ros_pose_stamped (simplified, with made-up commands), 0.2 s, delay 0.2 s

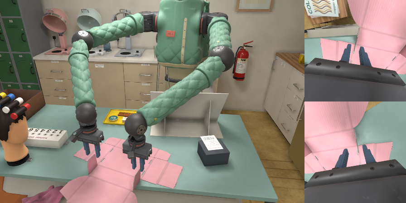R 983 -203 975, 1 1 -100, -4 -100 -1, 44. L 1004 26 976, 0 1 -100, -10 -99 -1, 26. Base. Camera 1652 297 1638, -85 -27 -45, -30 95 0
right_pose: {position: {x: 0.9825, y: -0.2031, z: 0.9746}, orientation: {x: -1.000, y: 0.022, z: -0.006, w: 0.007}}
right_gripper: {position: 0.0438}
left_pose: {position: {x: 1.0044, y: 0.0263, z: 0.9764}, orientation: {x: -0.999, y: 0.052, z: -0.002, w: 0.003}}
left_gripper: {position: 0.0257}
base: {forward: 0.0000, left: 0.0000, turn_left: 0.000}

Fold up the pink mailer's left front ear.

right_pose: {position: {x: 0.9329, y: -0.1629, z: 0.9679}, orientation: {x: -0.934, y: -0.346, z: -0.066, w: 0.057}}
right_gripper: {position: 0.0749}
left_pose: {position: {x: 0.9442, y: 0.0790, z: 0.9741}, orientation: {x: -0.997, y: 0.066, z: 0.000, w: 0.033}}
left_gripper: {position: 0.0167}
